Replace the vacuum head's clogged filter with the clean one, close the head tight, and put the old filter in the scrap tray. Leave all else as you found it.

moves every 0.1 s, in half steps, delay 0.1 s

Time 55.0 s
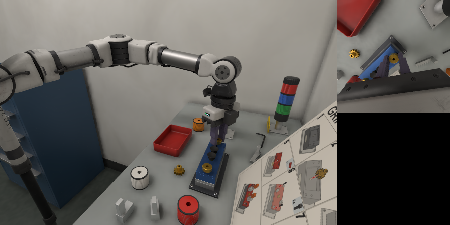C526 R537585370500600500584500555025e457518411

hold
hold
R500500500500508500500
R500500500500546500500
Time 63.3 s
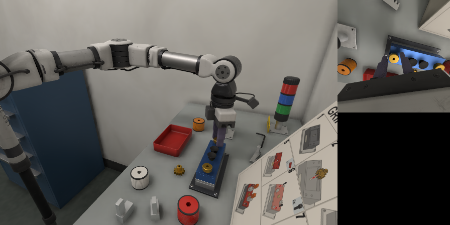C526 R537585370500600500493500400033e457522411

R500500500500614500500
R500500500500612500500
R500500500500612500500
R500500500500612500500
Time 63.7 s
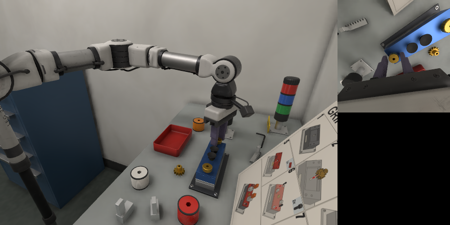C526 R537585370500600500421500438033e457522412

R500500500500614502500
R500500500500614502500e500512500
R500500500500612500500
R500500500498612500500
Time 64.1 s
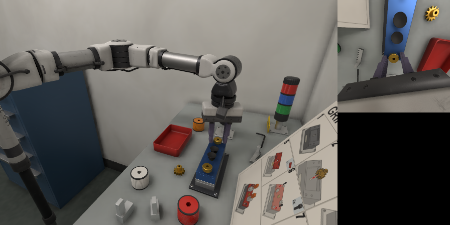C526 R537585370500600500402500518033e457523411

R500500500500612500500
R500500500500612500500
R500500500500606500500
R500500500500568500500
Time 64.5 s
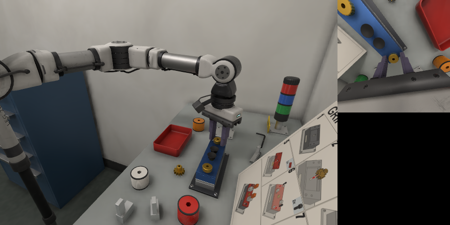C526 R537585370500600500455500589033e457523412

hold
hold
R500500500500500500467
hold
hold
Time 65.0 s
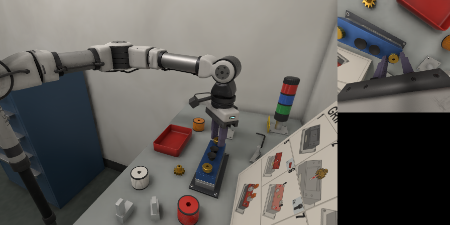C526 R537585370500600500474500597033e457523412

hold
hold
hold
R500500500500492500500
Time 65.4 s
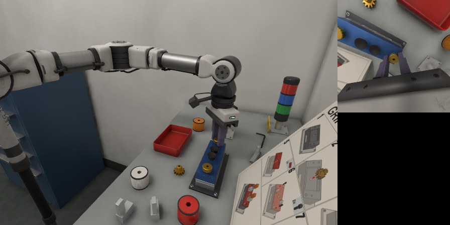C526 R537585370500600500474500597025e457523412

R500500500500452500500
R500500500500412500500
R500500500500392500500
R500500500500388500500
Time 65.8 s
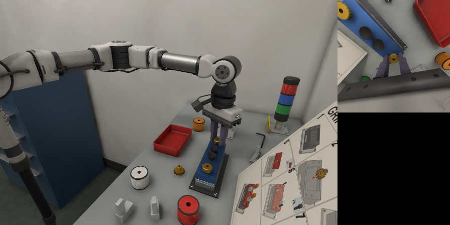C526 R537585370500600500428500570025e457523412

R500500500500386500500
R500500500500386500500
R500500502500388500500
R500500502500388500500
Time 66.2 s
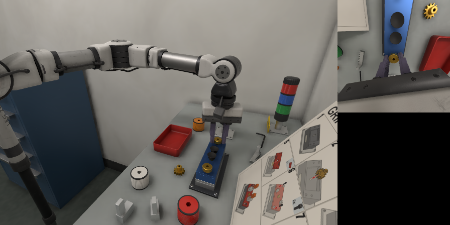C526 R537585370500600499400500493025e457522412

R500500502502386500500e500502498
R500500500502386500500
R500500500500388500500
R500500500500388500500
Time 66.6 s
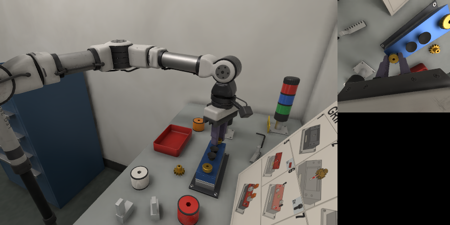C526 R537585370500600499438500421025e457522412

R500500502502386500500
R500500502502386500500
R500500500502388500500
R500500500502388500500
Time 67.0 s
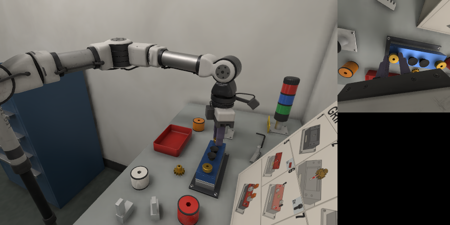C526 R537585370500600499517499401025e457521411

R500500500502386500500
R500500502502386500500e500498500
R500500502502388500500
R500500502502388500500
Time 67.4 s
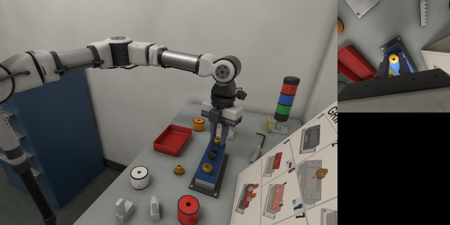C526 R537585370500600499585499447025e457520411

R500500500502386500500
R500500500502386500500
R500500500502388500500
R500500500500396500500
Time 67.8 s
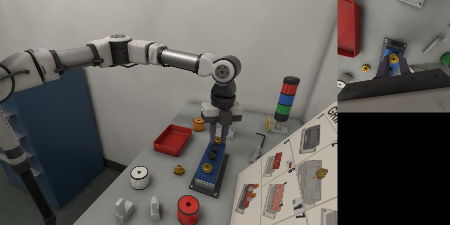C526 R537585370500600500596500527025e457518411

R500500500500432500500
hold
hold
hold
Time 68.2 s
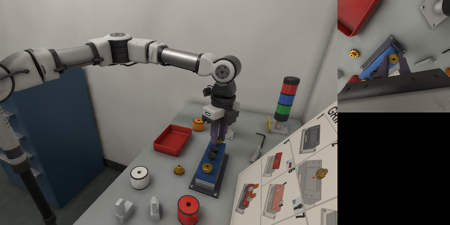C526 R537585370500600500584500555025e457517411

R500500500500500500514
R500500500500500500508
hold
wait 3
R500500500500526500500
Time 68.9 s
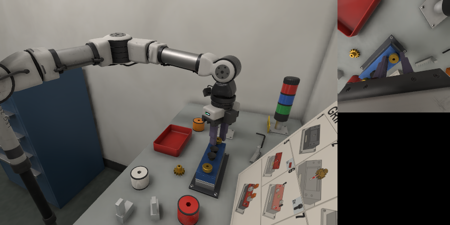C526 R537585370500600500584500555033e457517411

R500500500500570500500
R500500500500600502500
R500500500500610502500
R500500500500614500500e500512502
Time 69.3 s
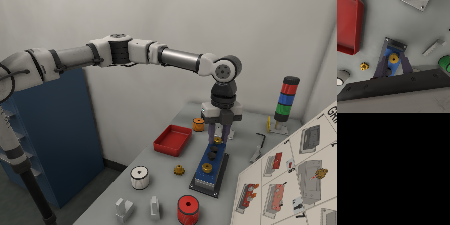C526 R537585370500600500600500494033e457518411

R500500500500614500500
R500500500500612500500
R500500500498612500500
R500500500498614500500
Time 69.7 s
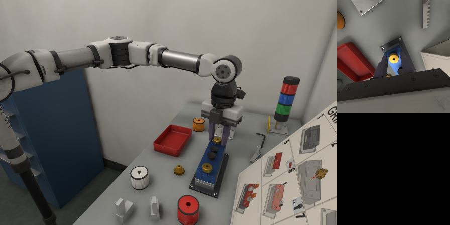C526 R537585370500600500570500428033e457520411

R500500500500614500500
R500500500500612500500
R500500500500612500500
R500500500500612500500
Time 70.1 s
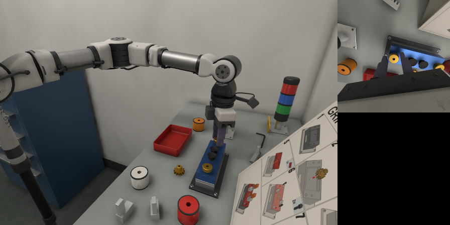C526 R537585370500600500483500401033e457521411

R500500500500614502500
R500500500500614502500e500510500
R500500500498612500500
R500500500498612500500
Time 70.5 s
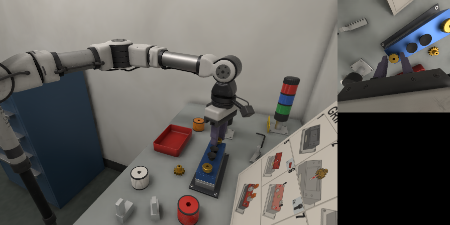C526 R537585370500600500421500439033e457522411

R500500500500612500500
R500500500500614500500
R500500500500614500500
R500500500500612500500
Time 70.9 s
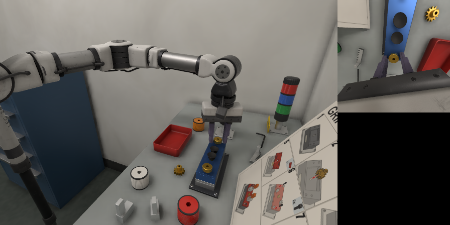C526 R537585370500600500402500518033e457523412

R500500500500612500500
R500500500500612502500
R500500500500614502500
R500500500500588500500e500512502
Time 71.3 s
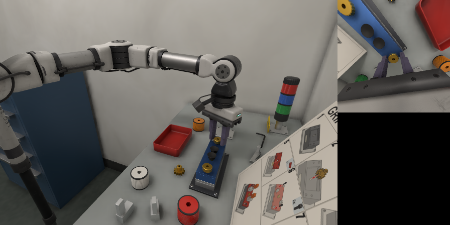C526 R537585370500600500447500585033e457523412

R500500500500544500500
hold
hold
R500500500500498500467
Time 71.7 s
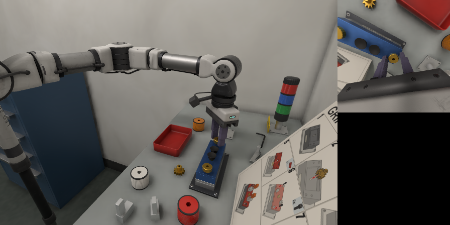C526 R537585370500600500474500597033e457524412

R500500500
hold
hold
hold
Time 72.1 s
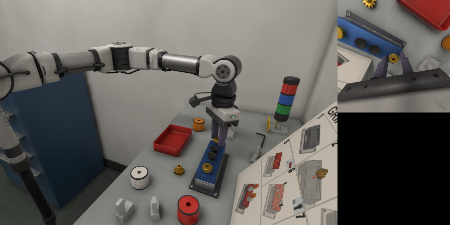C526 R537585370500600500474500597027e457524412

hold
R500500500500476500500
R500500500500432500500
R500500500500398500500
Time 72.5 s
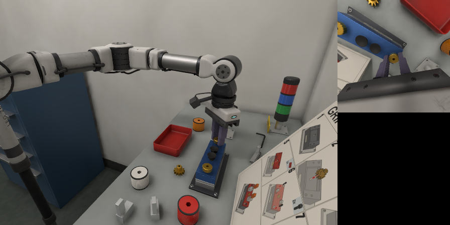C526 R537585370500600500453500588024e457524411

R500500500500388500500
R500500500502388500500
R500500500502388500500
R500500500502386500500
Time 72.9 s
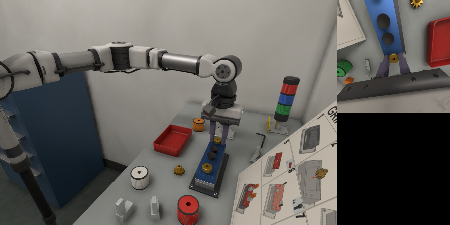C526 R537585370500600500403500524024e457523411

R500500500500386500500
R500500500500388500500
R500500500502388500500
R500500500502386500500
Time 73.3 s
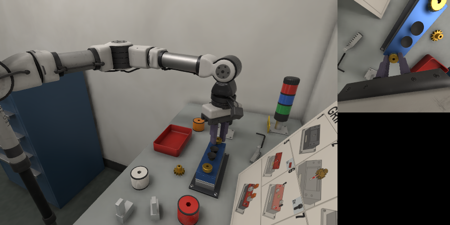C526 R537585370500600499412500453024e457523412

R500500500500386500500
R500500500500388498500
R500500500502388498500
R500500500500386500500
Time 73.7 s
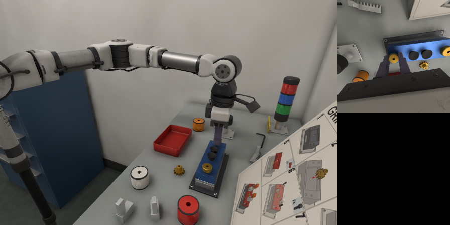C526 R537585370500600500476500403024e457522411

R500500500500386500500
R500500500502388500500
R500500500502388500500
R500500502502386500500
